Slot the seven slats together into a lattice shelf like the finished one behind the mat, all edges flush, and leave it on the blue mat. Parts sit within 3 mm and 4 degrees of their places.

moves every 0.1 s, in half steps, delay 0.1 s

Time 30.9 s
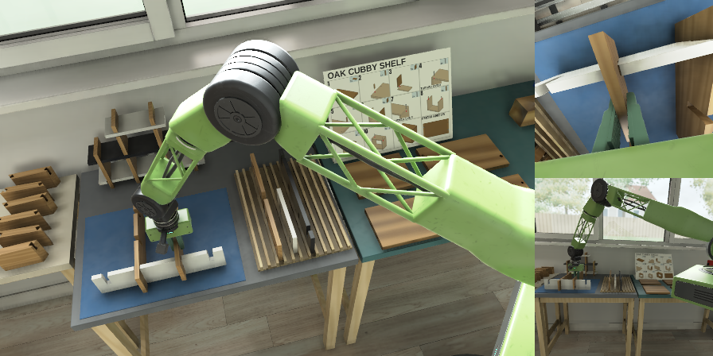C550 R420763408500600500402500478011e485608383

R500510500
hold
hold
R500504500500502500524
hold
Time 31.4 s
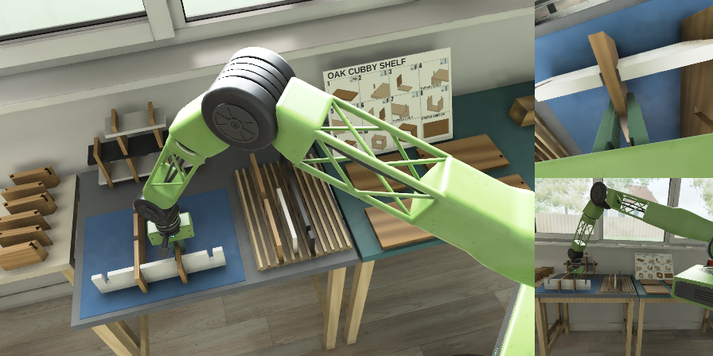C550 R420765408500600500402500478011e485609383

hold
hold
hold
hold
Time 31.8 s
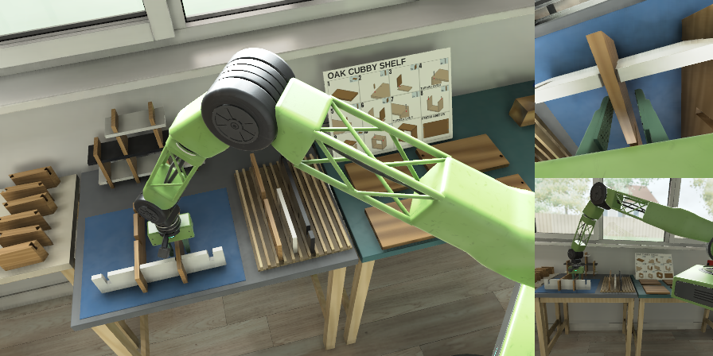C550 R420765408500600500402500479035e485610383

R500492500
R500478500
R500454500
R500426500
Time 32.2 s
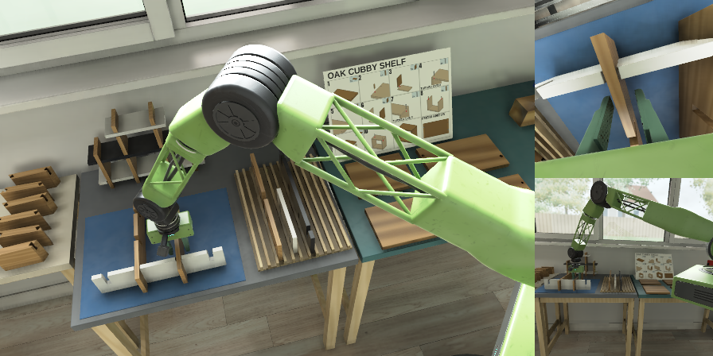C550 R420760408500600500402500479035e486606382

R510414507
R528418519
R549438532
R568462544501498498500
